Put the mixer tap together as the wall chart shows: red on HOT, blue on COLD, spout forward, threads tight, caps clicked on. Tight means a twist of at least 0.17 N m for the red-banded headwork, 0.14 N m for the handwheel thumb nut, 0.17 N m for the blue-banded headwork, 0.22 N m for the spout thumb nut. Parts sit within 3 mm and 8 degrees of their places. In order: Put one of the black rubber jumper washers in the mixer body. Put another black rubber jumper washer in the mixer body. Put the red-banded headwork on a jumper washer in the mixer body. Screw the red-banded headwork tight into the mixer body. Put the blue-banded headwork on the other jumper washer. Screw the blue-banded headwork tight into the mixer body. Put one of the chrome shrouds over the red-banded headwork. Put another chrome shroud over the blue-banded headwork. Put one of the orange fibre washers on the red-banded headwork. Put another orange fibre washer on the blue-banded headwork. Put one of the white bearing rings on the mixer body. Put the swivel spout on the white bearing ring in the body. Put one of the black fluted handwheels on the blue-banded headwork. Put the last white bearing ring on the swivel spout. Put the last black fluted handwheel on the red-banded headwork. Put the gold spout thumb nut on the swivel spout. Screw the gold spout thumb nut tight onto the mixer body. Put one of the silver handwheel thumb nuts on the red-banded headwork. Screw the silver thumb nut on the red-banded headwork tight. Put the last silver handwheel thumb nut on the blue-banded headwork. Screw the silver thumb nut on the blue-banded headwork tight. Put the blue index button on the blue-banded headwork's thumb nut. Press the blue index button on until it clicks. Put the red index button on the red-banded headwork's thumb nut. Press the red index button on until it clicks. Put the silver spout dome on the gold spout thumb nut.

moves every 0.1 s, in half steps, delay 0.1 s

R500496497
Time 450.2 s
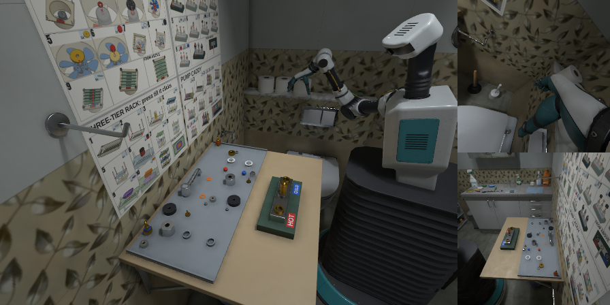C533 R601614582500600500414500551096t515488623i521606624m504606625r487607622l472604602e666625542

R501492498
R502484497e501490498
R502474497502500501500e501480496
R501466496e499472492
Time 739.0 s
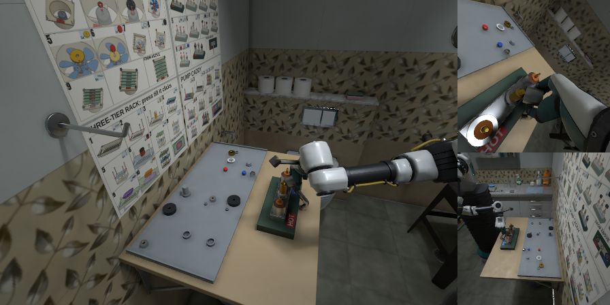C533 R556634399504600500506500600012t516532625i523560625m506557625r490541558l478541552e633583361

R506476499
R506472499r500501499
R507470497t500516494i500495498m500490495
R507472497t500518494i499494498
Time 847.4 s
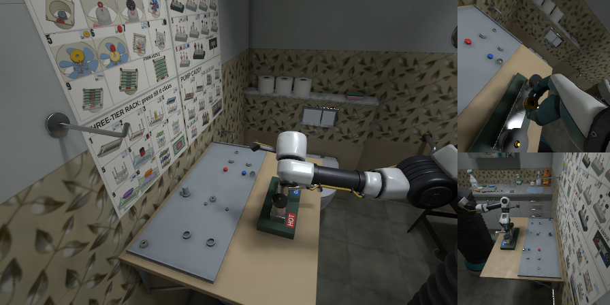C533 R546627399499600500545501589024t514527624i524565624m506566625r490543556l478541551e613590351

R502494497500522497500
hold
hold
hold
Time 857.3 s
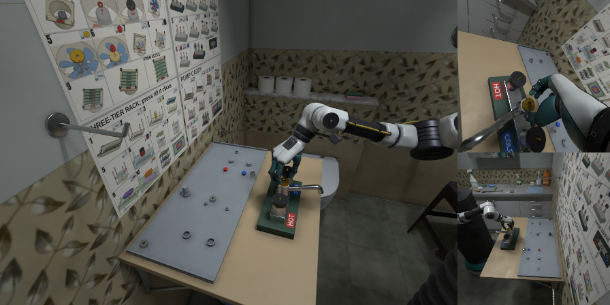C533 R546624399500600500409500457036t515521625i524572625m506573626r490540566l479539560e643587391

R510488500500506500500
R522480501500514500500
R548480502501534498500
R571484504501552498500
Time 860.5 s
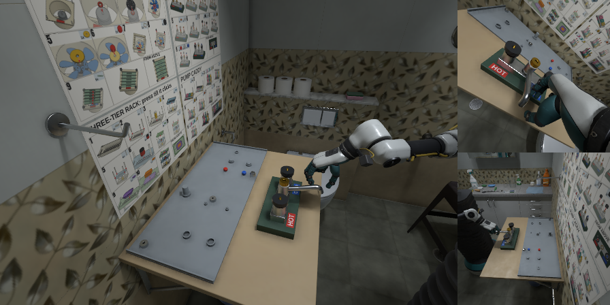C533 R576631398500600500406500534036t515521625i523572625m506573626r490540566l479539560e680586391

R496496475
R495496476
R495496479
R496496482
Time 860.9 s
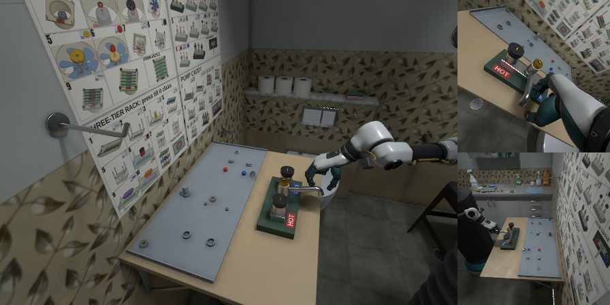C533 R576631396500600500406500534037t515521625i522573625m506573626r490540566l479539560e679590386

hold
Ri503498500
R499496494
R500496500i503498500
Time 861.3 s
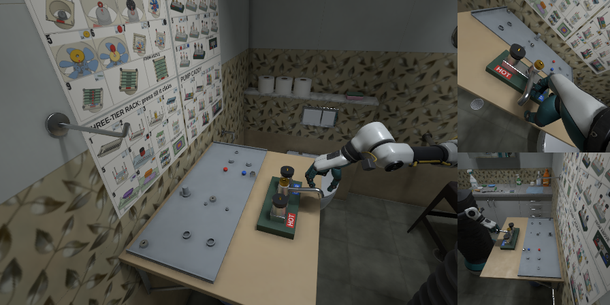C533 R576631394500600500406500534037t515521625i523573626m506573626r490540566l479539560e679591384

R500496503i503498500
R500498503
hold
R500498500
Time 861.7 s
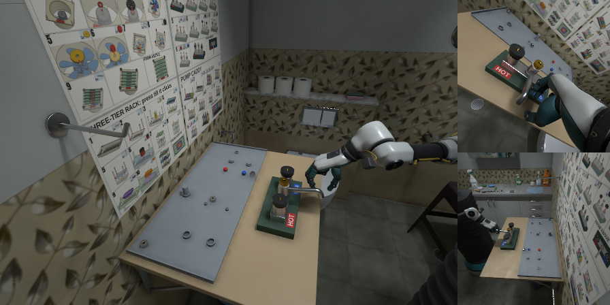C533 R576631395500600500406500534036t515521625i526571626m506573626r490540566l479539560e679589386

Ri500499499
hold
R500496497i498500500
R500490497i498502501
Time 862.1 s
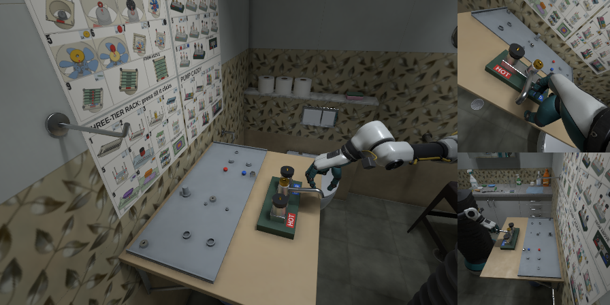C533 R576631396500600500406500534035t515521625i526570625m506573626r490540566l479539560e680589387

R498480499
R497468498
R493460500502494501500
R472460504500478500500
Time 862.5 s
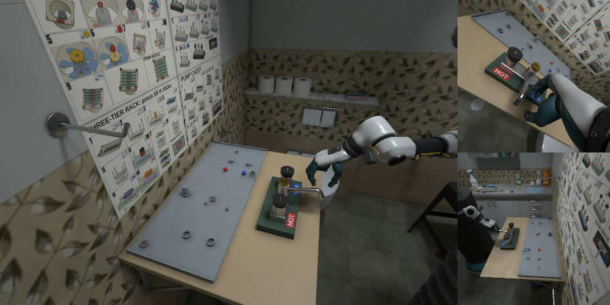C533 R576626396500600500406500533036t515521625i524572626m506573626r490540566l479539560e680587390

R450466511500460500500
R430472518501444498500
R419476520501434498500
R419480520500434500500
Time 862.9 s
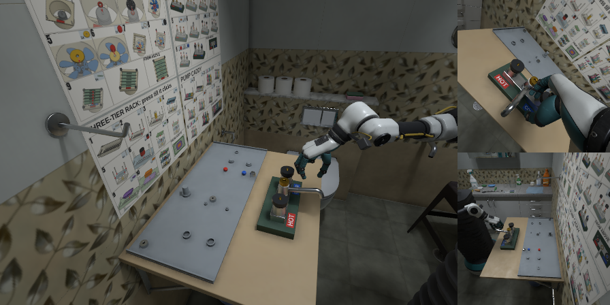C533 R565620399501600501400501500036t515521625i524572626m506573626r490540566l479539560e671580400

R428484517499440502500
R443486511499452502500
R464488506499468502500
R482492502500484503500
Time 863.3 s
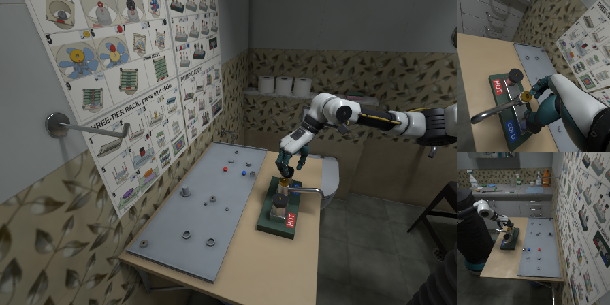C533 R551618402501600500408500462036t515521625i524572626m506573626r490540566l479539560e651581399

R496496499502494501500
R501498498
R501496498500500500500
hold
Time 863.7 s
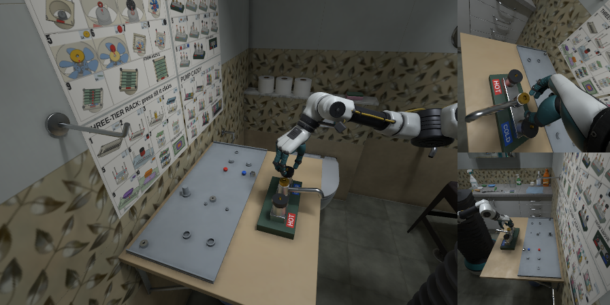C533 R549617403500600500410500457036t515521625i524572626m506573626r490540566l479539560e647581398

hold
B503499503
B511495510
B521491520
B530488528
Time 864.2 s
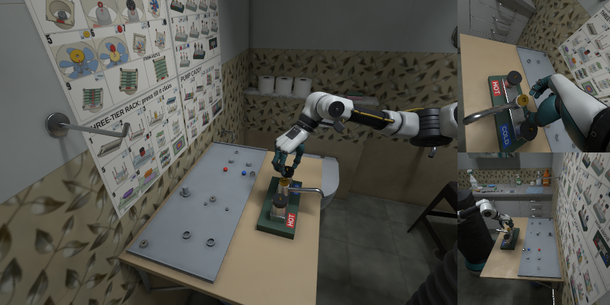C533 R547616402499600500410500456036t515521625i524572626m506573626r490540566l479539560e644581399

B538485535
B543483540
B545482542
B545482542
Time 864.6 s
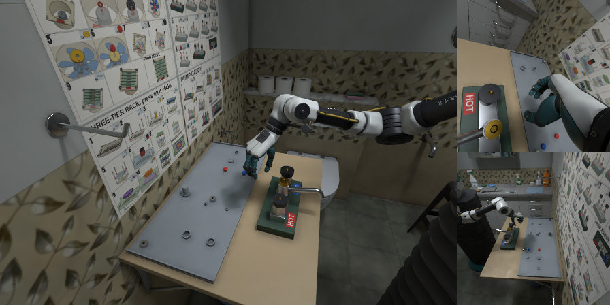C533 R521617398500600500415500447036t515521625i524572626m506573626r490540566l479539560e618581404

B542483539
B538485536
B530488529
B521491520
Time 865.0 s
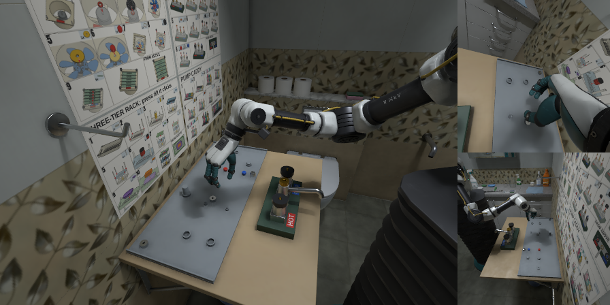C533 R491618389500600500422500438036t515521625i524572626m506573626r490540566l479539560e588581407

B512495511
hold
hold
hold
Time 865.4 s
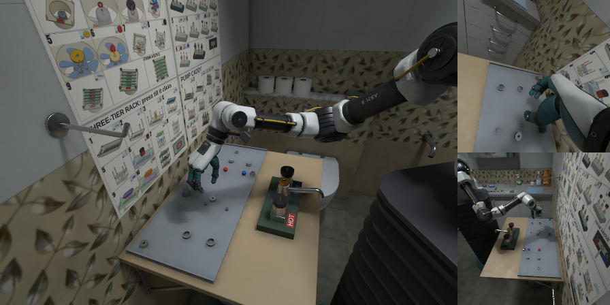C533 R482617385500600500424500435036t515521625i524572626m506573626r490540566l479539560e579581408

hold
hold
hold
hold
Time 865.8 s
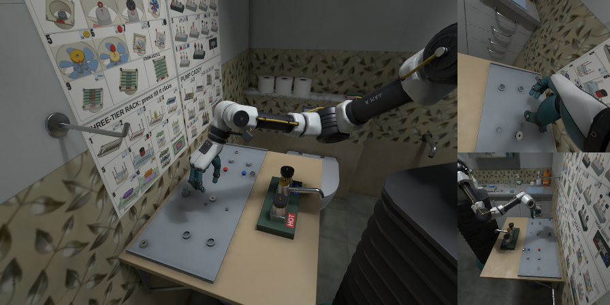C533 R483617385500600500424500435036t515521625i524572626m506573626r490540566l479539560e578581407

hold
hold
R502502504500506500500t500499500i500501500
R500508510500516500500
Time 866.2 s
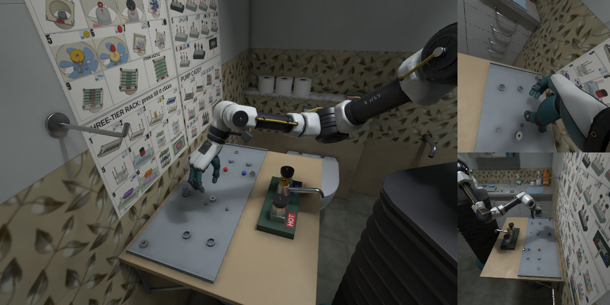C533 R483617385500600500424500435036t515521625i524572626m506573626r490540566l479539560e578581407

R500518520500530500500
R500528527500542500500
R502542538500558500500
R502552548502572501500
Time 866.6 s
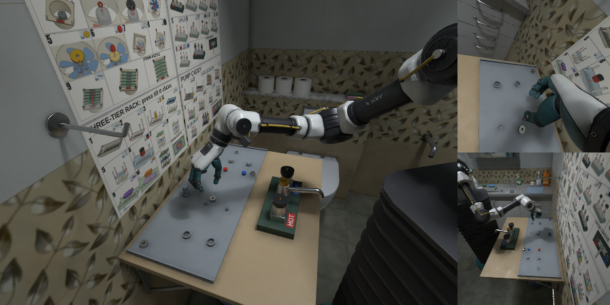C533 R483621390500600499413500451038t515520625i524573626m506573626r490540566l479539560e582583408

R502562556502582501500
R501568557502584501500
R499564549502574501500
R500556537502558501500
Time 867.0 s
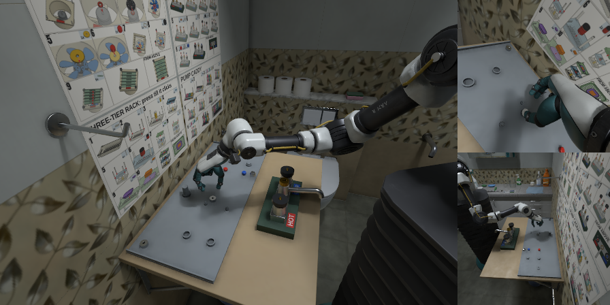C533 R483633400500600499400500499038t515520625i524573626m506573626r490540566l479539560e587590401

R500542520503532500500
R503532507501514498500
R500520500
R501516498
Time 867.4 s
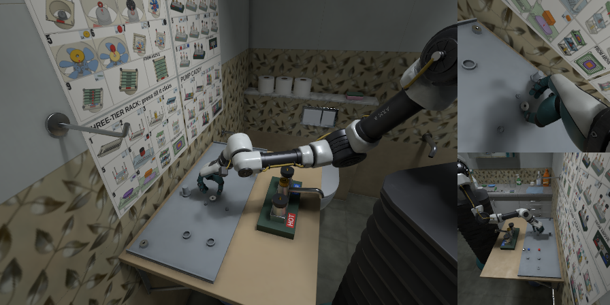C533 R483645407500600499406501533038t515520625i524573626m506573626r490540566l479539560e586594394

R501510498502500501500
R501506498
hold
hold
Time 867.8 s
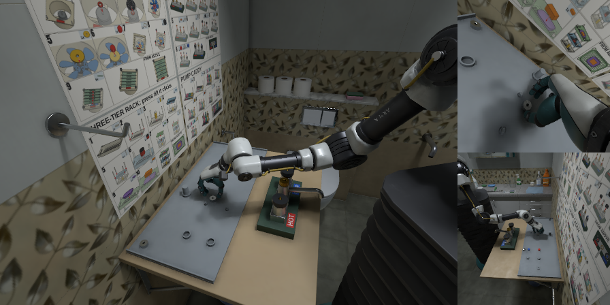C533 R483648407500600500406500534038t515520625i524573626m506573626r490540566l479539560e586595392

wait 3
R501496498
hold
hold
R503502500
R503510500
R503516500
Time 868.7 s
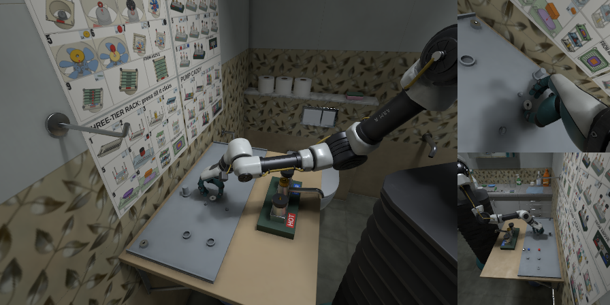C533 R483649407500600500406500534038t515520625i524573626m506573626r490540566l479539560e586595392

R501518498
R500514497
R501510498
hold
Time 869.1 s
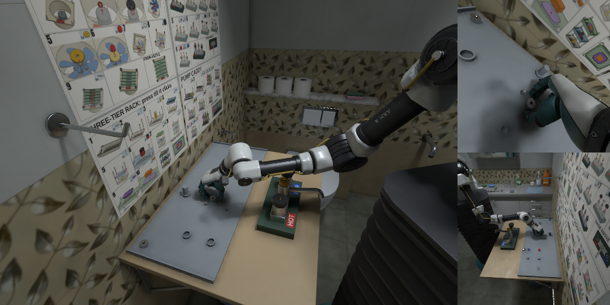C533 R483653407500600500406500534038t515520625i524573626m506573626r490540566l479539560e586595390

hold
Rm500501500
hold
Rt500506500i500493500m500494500
Rm500494500
hold
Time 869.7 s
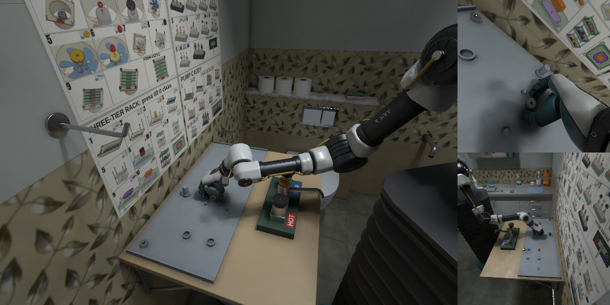C533 R483653407500600500406500534037t515521625i524573626m506572626r490540566l479539560e586595390

Rt500505500i500492500m500494500
Rt500504500i500493500m500494500
R501498498t500505500i500492499m500494500
Rt500505500i500491499m500494500
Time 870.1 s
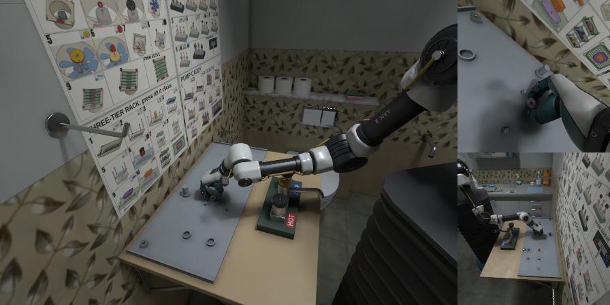C533 R483653407500600500406500534020t515528625i524564627m506563626r490540566l479539560e586595390

Rt500502499i499495499m500498499
Rt500507498i499495498m500497498r500500499l500500499
Rt501512496i498494497m500496497r500500497l500500497
R501496498t501513497l501500497
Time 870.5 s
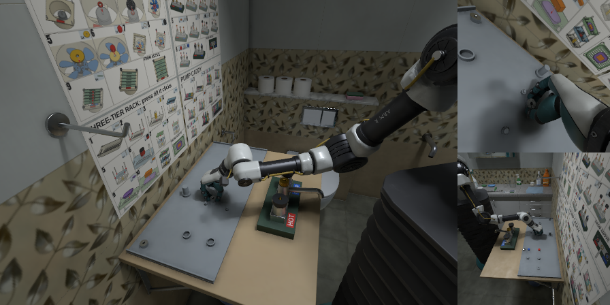C533 R483653407500600500406500534018t515529625i524561626m506561625r490540566l479539559e586595390

R501486498i498493498m500495498r500500497
R501472498t501512497r500500497l501501498
R500452497l500500498
R500436500i499492498r500500497l500500498
